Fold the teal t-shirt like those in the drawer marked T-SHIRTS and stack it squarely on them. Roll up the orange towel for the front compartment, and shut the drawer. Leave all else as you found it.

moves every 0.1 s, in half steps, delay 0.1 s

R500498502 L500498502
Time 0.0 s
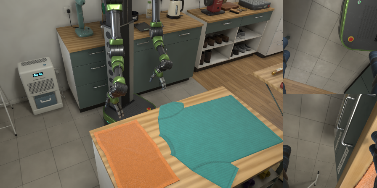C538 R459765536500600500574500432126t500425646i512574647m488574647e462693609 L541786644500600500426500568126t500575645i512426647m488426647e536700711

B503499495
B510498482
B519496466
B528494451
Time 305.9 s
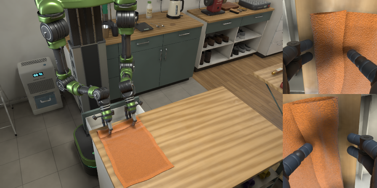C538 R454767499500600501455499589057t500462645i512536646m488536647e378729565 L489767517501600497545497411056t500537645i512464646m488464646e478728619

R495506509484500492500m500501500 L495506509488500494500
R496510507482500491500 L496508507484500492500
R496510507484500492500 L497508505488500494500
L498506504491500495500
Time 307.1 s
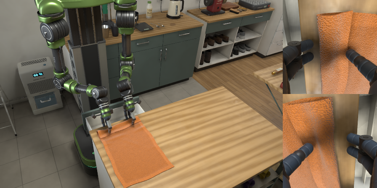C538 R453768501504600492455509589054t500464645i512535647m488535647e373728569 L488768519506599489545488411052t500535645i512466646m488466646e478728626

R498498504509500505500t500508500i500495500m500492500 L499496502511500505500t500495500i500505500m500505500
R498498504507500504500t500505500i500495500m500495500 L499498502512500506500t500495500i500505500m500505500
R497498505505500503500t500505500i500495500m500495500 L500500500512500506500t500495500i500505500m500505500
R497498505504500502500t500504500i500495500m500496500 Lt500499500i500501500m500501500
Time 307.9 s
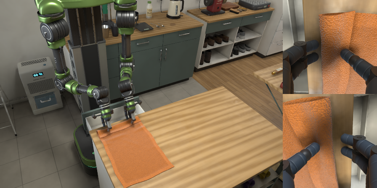C538 R452768501500600499455501589033t500475645i512525647m488525646e375728567 L488768519501600498545498411034t500526645i512475646m488475646e478728621

Lt500501500i500501500m500500501
R498500499504500502500 L500500500504500502500t500502500m500499500
R498500499509500505500t500499500 L500500500509500505500i500499501
R500500500514500507500 L501500498514500507500
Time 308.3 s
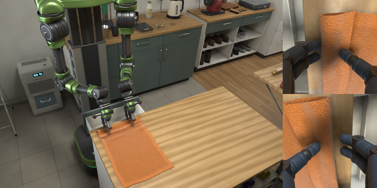C538 R452768501500600500455500589031t500476645i512524647m488524646e375728567 L488768519501600498545498411031t500524645i512477646m488476647e478728621

R502500501516500508500 L501500498518500509500
R498498504512500506500 L499500502514500507500
R495500509 L495500509
R491498518t500501500 L492500516
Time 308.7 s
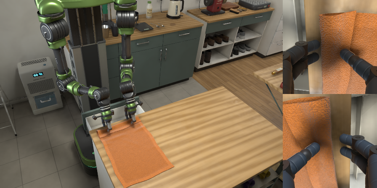C538 R452768501496600508455491589032t500475645i512524647m488524646e379729564 L488768519496600507545508411033t500525645i512476647m488475646e478729615

R487500525 L487498525t500500501
R485500530498500499500 L485498530498500499500
R485500530 L484500532
R485500530496500498500 L485500530496500498500
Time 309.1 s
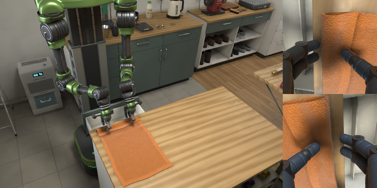C538 R451768505496600509455490589031t500475645i512524647m488524646e377728566 L487768522496600508545509411034t500526646i512476647m488475646e478728618

R485500528495500497500t500500501 L485502528495500497500
R485500528493500496500 L485500528493500496500i500499500
R485500528493500496500 L485502528493500496500
R485500528493500496500 L485500528493500496500t500500499
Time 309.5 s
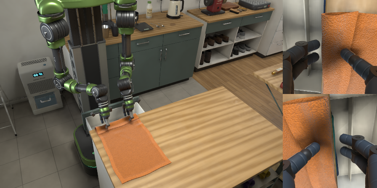C538 R448768509497600506455494589032t500475646i512524647m488524646e372728569 L484768527497600505545506411034t500526646i512476647m488475646e478728625

R486502527493500496500 L486502527493500496500
R488502523493500496500t500500499i500501500m500501500 L488502523493500496500m500499500
R490502520493500496500 L491502518493500496500
R493502514488500494500t500499499i500502500 L493504514488500494500t500501500i500498500m500498500
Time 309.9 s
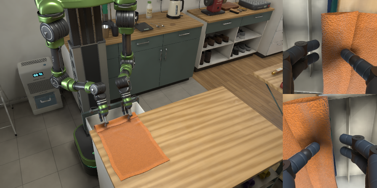C538 R446768513499600501455498589032t500475646i512524647m488524646e366727572 L482768531500600501545501411034t500526645i512475647m488475646e479727631

R495504511479500489500t500498500i500501500m500501500 L495504511480500490500t500502500m500499500
R495506509472500485500t500497500i500502500m500502500 L495506509473500486500t500503500m500498500
R495508509468500484500i500501500 L495506509470500485500
R495508509466500483500t500497500i500502500m500502500 L495508509467500485500t500503500i500498499m500498500
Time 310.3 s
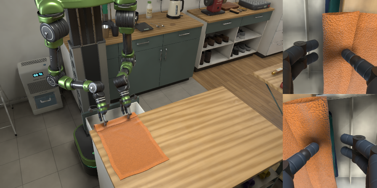C538 R445769515504600491456510589035t500473645i512526647m488525646e359726575 L482769533505600491545490411038t500528645i512473647m488473646e480726638

R496510507464500482500t500499500 L496510507465500484500
R497512505464498482500t500499500i500502500m500502500 L497512505466500483500i500497500m500498500
R498514504464498482500 L497514505466500483500
R498512504472498485500 L498512504473502486500
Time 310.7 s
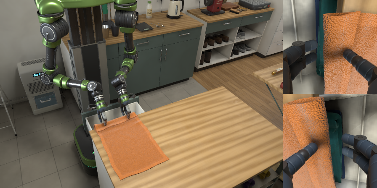C538 R445770516514595472458532585039t500471645i512527647m488527647e348723575 L481771533514595473543469415042t500531645i512472646m488472646e485722647

R498508504482500491500 L498508504
hold
L498500499496500498500
R500500500 L500500500
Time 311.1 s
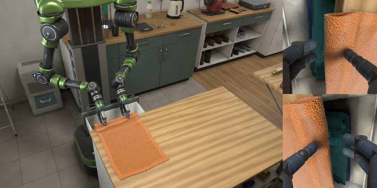C538 R445772516520589460460545580041t500471645i512528647m488528647e343721573 L481772534519590462540457419044t500531645i512470647m488471646e489721651

hold
hold
Lt500499501
R500500500498500499500 L500500500498500499500
R499504502488500494500 L499506502488500494500
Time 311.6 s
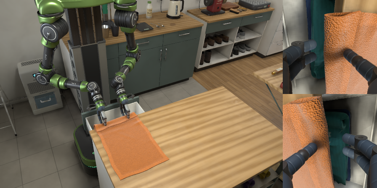C538 R445772516520589460460545580041t500470645i512528647m488528647e343721573 L481772533520590461540456420043t500531646i512470647m488471646e490720651

R498510504475500487500 L498512504475500487500t500501500m500499500
R495512504466500483500 L498514504466500483500
R497512505463500481500i500499500 L498514504461500480500t500498499i500501500m500501500
R499510502463498481500t500504499i500497499m500497499 L500510500460500482500t500494499i500503500m500503500
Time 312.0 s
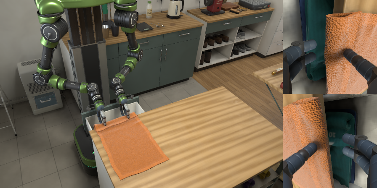C538 R445773516526582448464558573041t500470645i512528647m488528647e341720570 L481774534526582449537443427044t500532646i512470647m488470646e493720652

R503508499461498480500t500503500i500496500m500497500 L500508496460500482500t500496500i500504500
R504506497461500480500t500502500i500498500m500499500 L501506494460500482500t500498500i500502500
R505504496463500481500t500505499i500496499m500497499 L502504492463502481500t500494499i500505499m500504499
R505500496473500486500t500502500i500499500m500499500 L501502494473502486500t500499500i500501500m500501500
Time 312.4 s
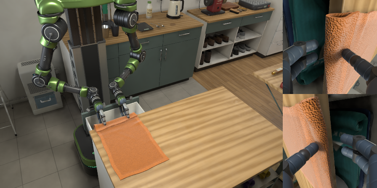C538 R445774515534565432471576558036t500473645i512525647m488526646e340720565 L482775533534565432530424442038t500528646i512473647m488473646e498719649

R505498496482498491500t500503500i500498500m500498500 L501498494484500492500t500496499i500503499m500502499
R502496496i500498501 L502496496493500496500t500498500i500503500m500502500
R502494496493500496500t500504500i500496500m500496500 L502494496496500498500t500496500i500504500m500504500
R500494496i500495500 L501492498t500496501i500504501m500503501
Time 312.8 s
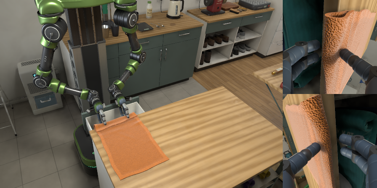C538 R446774514538555426475583549030t500476645i512523647m488524646e342721564 L482774532537556426525417450031t500524645i512477646m488475646e499720647

R502494496495500497500t500504501i500495500m500496501 L501492498498500499500i500504501m500503501
R501492498498500499500t500504501i500495500m500496501 L500492500t500496500i500505500m500504500
R501492498502500501500t500504500i500495500m500496500 L500492500t500495500i500506500m500505500
R501490498504500502500t500505500m500494500 L499490502t500495500m500505500
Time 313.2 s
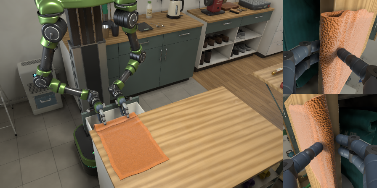C538 R446772514538553425476585548020t500481646i512517647m488520647e343721564 L482773531537555426525417450022t500520646i512482647m488479647e498720647

R501492498505500503500t500503499i500499499m500498499 L499490502502500501500t500495500i500505500m500505500
R501492498505500503500t500506498i500497499m500496499 L499492502m500505500
R500494500505500503500t500508497i500494498m500494498 L499494502502500501500t500498499i500502499m500501499
R500496500t500508497i500494498m500494498 Lt500495498i500504498m500503499
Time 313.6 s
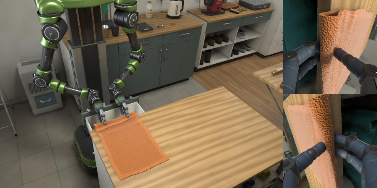C538 R446771513538556426475583550011t500486644i512514646m488515646e342721564 L482772531537556426525417450011t500515646i512487647m488485647e499720648

L500498500t500492497i500507498m500505498
R500498500i500496499m500497499 Lt500492497m500506498
Li500505499
hold
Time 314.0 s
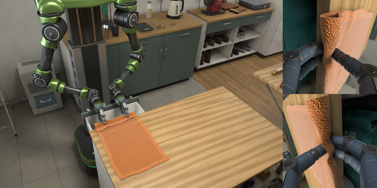C538 R446771513537557427474582551003t500490643i512510645m488511645e341720565 L482771531537556426525417450002t500509643i512491645m488489645e499720648

Rt500503499 Lt500499500i500502500m500500501
hold
hold
Lt500498499i500502499
Lt500497499m500501499
hold
hold
Lm500501500
hold
hold
L501500498
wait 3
R501494498512500506500 L502496496512500506500
R503488495525500513500 L503488495525500513500
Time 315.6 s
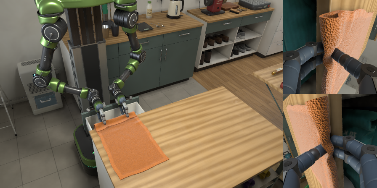C538 R446771513537557427474582551003t500490643i512510645m488511645e341720565 L482771531537556426525417450002t500509644i512491646m488489645e499720648

R504484493534500517500 L504484493534500517500
R504482493537500519500 L504480493537500519500
R504482493537500519500 L505480491537500519500
R504480493539500520500t500503499 L505480491537500519500
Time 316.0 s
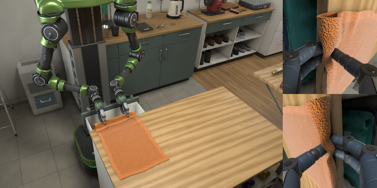C538 R446769513531571437468570563003t500491643i512510645m488511645e341720569 L483770531532571437532429437002t500509644i512490646m488489645e496719651

R505480491539500520500 L505480491539502520500t500497499i500504499m500502499
R506480492539500520500m500497499 L503482490541502521500t500496499i500505499m500503499
R507482490541500521500t500503499 L504482488541502521500i500505498
R507484490542500519500 L504482488541500521500t500495499i500506498m500504499
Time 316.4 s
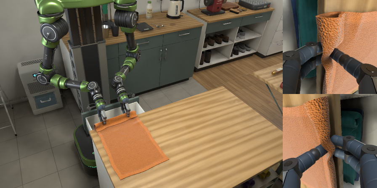C538 R447767511522586455461550577002t500491643i512510645m488511645e345721574 L483767530523586455539449423001t500508644i512490646m488489645e489721650

R508484488544498520500 L505484487541500521500t500495498
R508484488542498519500 L505484487541502521500
R506488488543498522500 L505488487543502522500t500495498i500507497m500505498
R506490488541498521500 L506490488543502522500
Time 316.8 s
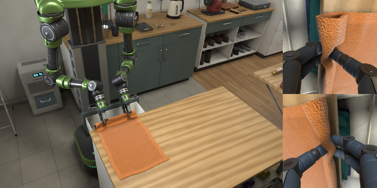C538 R448764510512597477457526587002t500492643i512510645m488511645e357725575 L484765528512596476544474414001t500507644i512490647m488489646e481725641

R506494488541498521500 L506494488543502522500
R509496487541500521500 L507496486541502521500
R509498487541500521500i500496499 L506498485541500521500
R508498484541500521500 L506498483539500520500
